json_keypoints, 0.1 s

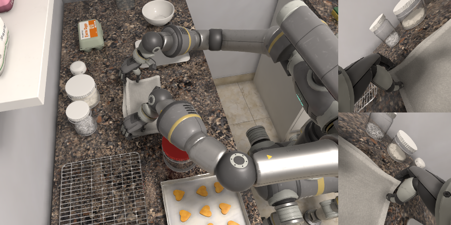R 744 -317 22, 0 0 -100, 100 -6 0, 29, tips 12 18 104, 18 60 105, 4 60 105, -11 59 102, -23 60 92. L 753 -88 22, 0 0 -100, -100 6 0, 30, tips 12 -17 104, 17 -60 105, 3 -60 105, -10 -59 103, -23 -60 92. Camera 688 432 871, -6 -56 -83, -98 17 -4
{"right": {"points": [743.6, -317.4, 142.4, 719.6, -315.4, 22.4, 768.3, -318.4, 22.5], "thumb": [12.3, 18.4, 104.1], "index": [17.6, 59.6, 105.0], "middle": [3.6, 60.1, 105.1], "ring": [-10.5, 58.9, 101.7], "little": [-23.4, 60.3, 91.6]}, "left": {"points": [752.4, -87.6, 141.7, 727.8, -86.3, 21.5, 778.1, -89.2, 21.8], "thumb": [12.4, -16.6, 104.1], "index": [17.5, -59.6, 105.0], "middle": [3.5, -59.7, 105.2], "ring": [-10.4, -59.0, 102.6], "little": [-23.1, -59.9, 91.5]}}

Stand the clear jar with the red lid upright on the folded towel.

{"right": {"points": [743.6, -317.3, 142.3, 721.8, -315.5, 22.3, 766.0, -318.2, 22.4], "thumb": [12.8, 25.0, 103.6], "index": [18.0, 59.8, 104.9], "middle": [3.5, 59.2, 105.1], "ring": [-10.5, 56.9, 101.8], "little": [-23.0, 58.7, 91.7]}, "left": {"points": [752.3, -87.7, 141.6, 730.3, -86.6, 21.5, 775.4, -89.2, 21.7], "thumb": [12.9, -22.4, 103.7], "index": [17.7, -59.1, 104.9], "middle": [3.2, -58.8, 105.3], "ring": [-10.3, -57.7, 102.1], "little": [-23.2, -60.2, 91.5]}}
